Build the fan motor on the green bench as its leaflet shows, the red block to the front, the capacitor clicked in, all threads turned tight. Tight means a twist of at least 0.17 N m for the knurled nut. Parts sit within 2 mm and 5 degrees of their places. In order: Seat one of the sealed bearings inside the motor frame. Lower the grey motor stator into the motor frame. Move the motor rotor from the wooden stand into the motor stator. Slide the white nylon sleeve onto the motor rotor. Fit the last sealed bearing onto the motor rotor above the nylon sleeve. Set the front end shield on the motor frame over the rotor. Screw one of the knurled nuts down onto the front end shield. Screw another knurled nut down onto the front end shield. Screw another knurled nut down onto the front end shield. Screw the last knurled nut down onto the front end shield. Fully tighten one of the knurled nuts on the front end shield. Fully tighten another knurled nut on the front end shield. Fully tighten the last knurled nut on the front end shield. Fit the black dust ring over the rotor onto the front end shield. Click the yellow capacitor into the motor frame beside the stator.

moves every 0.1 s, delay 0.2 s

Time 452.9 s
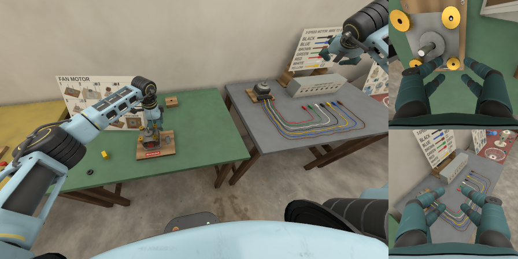C552 R633551377558557558571500430028t518478631i519522631m481522631r481477631e623546276 L457626357501600500487500599035t519526631i519475631m481475631r481525631e419569290

Lr500501500
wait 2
L501499498
L504499498
hold
L502499498501501500500
hold
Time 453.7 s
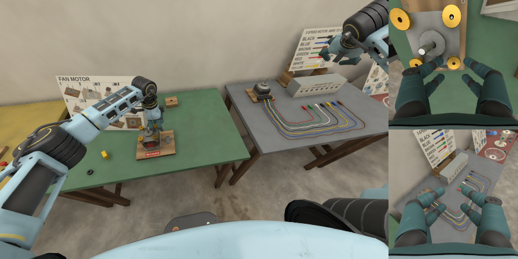C552 R633551377558557558571500430028t518478631i519522631m481522631r481477631e624546276 L458626357501600500488500599035t519526631i519475631m481475631r481525631e420569290

hold
hold
L500499499
hold
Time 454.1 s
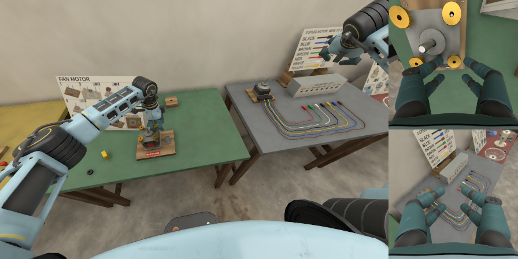C552 R633551377558557558571500430028t518478631i519522631m481522631r481477631e623546276 L459626356501600500488500599035t519526631i519475631m481475631r481525631e419569290

hold
L498499499
L497500499500499500500
hold
L498500498500500500500
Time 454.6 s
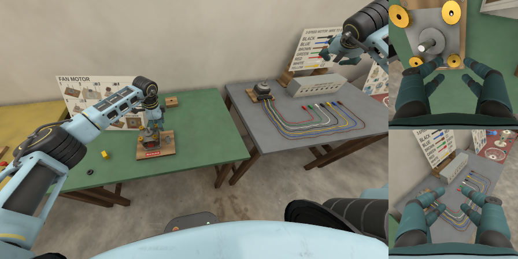C552 R633551377558557558571500430028t518478631i519522631m481522631r481477631e623546276 L459626357501600500488500599035t519526631i519475631m481475631r481525631e419569290

hold
hold
hold
L498499502500483500500t500497499i500505499m500505499r500496499
L497499505500465500500t500488497i500517495m500517495r500483495
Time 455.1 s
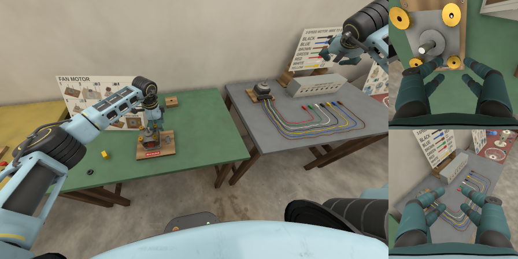C552 R633551377558557558571500430028t518478631i519522631m481522631r481477631e623546276 L458626357500600500488500599035t519526631i519475631m481475631r481525631e419569290

L496499507500451500500t500495498i500507498m500508498r500493498
L495500507500448500500t500487496i500519493m500519493r500481493
L496499504500461499500t500504502i500495502m500493503r500507503
L498499502500477499500t500505502i500494502m500491503
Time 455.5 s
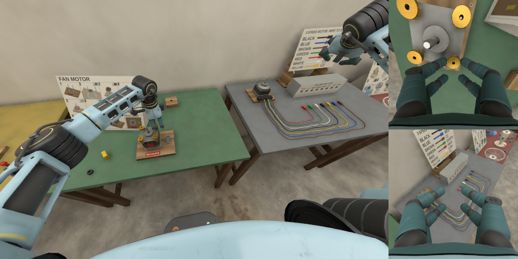C552 R633551377558557558571500430028t518478631i519522631m481522631r481477631e623546276 L457626358500600500455500589022t519519629i519481630m481485628r481516628e421569290

Lt500507502i500493502
L499500499500496500500t500503501i500496501
Lt500500501i500499500
Lt500499500i500501500
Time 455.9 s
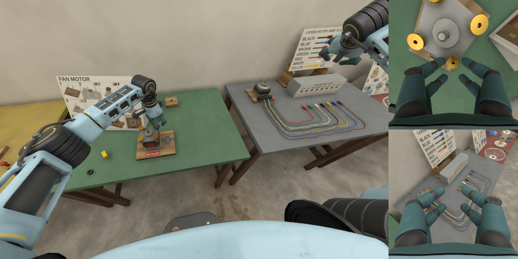C552 R633551377558557558571500430028t518478631i519522631m481522631r481477631e623546276 L457626359501600500433501574030t518523631i519477631m481480631r481520631e421569290

hold
hold
Lt500494500i500506500m500505500r500494500
L499500499
Lt500494500i500506500
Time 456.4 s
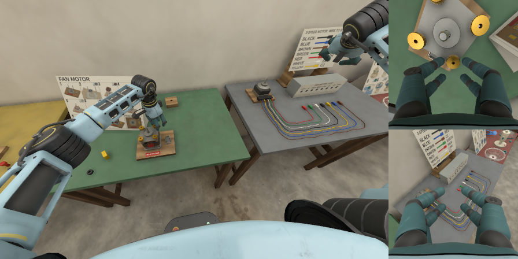C552 R633551377558557558571500430028t518478631i519522631m481522631r481477631e623546276 L457626359501600500432500573029t518522631i519477631m481478631r481522631e421569290

Lt500499500i500503500m500505500r500495500
L499499499t500498499i500502499m500502500r500498500
Lt500486495i500520492m500517493r500482492
Lt500474488i500536480m500532481r500467480
Lt500468481i500545468m500539470r500460469
